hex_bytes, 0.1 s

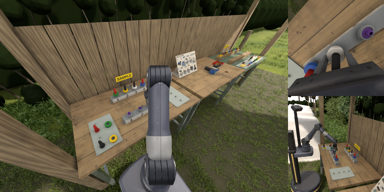R 58 633 622, 0 100 0, -97 0 -23, 55. Base. Camera 1579, 0 67 74, 100 0 0

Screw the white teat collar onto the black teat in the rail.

80080080080080080093F800800800
